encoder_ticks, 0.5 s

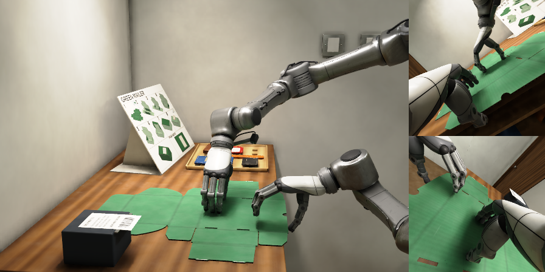R joints 60 38 -75 90 84 -42 -24, 640 -35 18, 1 1 -100, 16 99 1, 80, tips 11 3 134, 25 100 135, 6 98 135, -11 100 131. L joints 19 29 -73 115 -36 -81 84, 496 58 19, 42 0 -91, -91 1 -42, 80, tips 11 -3 134, 25 -99 135, 7 -99 135, -11 -100 131. Torso joints 779. Base. Camera 538 1118 463, 12 -97 -22, -99 -13 -1
2731,2478,1196,3069,3000,1570,1771,80,11,3,134,25,100,135,6,98,135,-11,100,131,2265,2382,1217,3362,1643,1123,3001,80,11,-3,134,25,-99,135,7,-99,135,-11,-100,131,779,0,0,2048

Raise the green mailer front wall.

2725,2471,1193,3055,3003,1572,1764,83,11,3,134,25,99,135,5,105,137,-11,99,131,2280,2387,1217,3358,1609,1130,3016,80,11,-3,134,25,-99,135,7,-99,135,-11,-99,131,778,0,0,2048
